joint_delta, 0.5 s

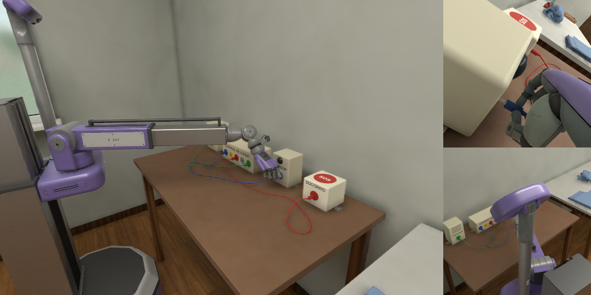R joints 22 88 295 -31 -65 73, 824 -398 35, 15 2 -99, 10 -100 0, 0, tips 17 37 105, 19 58 104, 7 32 70, -8 28 64, -17 31 56. Torso joints 543. Base. Camera 247 -1191 549, 37 86 -34, 91 -41 -5

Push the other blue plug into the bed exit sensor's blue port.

R491500519497496509500t503518485i503484490m500500501r500500499l501500501 B500500500
